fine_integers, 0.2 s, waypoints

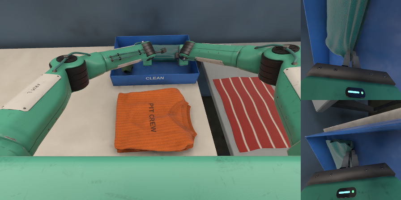R 837 -184 33, 62 2 -79, -79 -3 -62, 6. L 835 18 33, 62 1 -79, -79 -3 -62, 6. Base. Head 0 57. Camera 126 -1 666, 54 0 -84, 0 -100 0
83715,-18435,3332,-18659,18058,-6229,648,83545,1795,3258,-18667,18084,-6310,645,0,0,0,-17,10001

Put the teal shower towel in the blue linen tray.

83143,-18622,3522,-18242,17649,-6744,2843,83015,1819,3552,-18219,17539,-6811,2855,-4,3,0,-20,10000
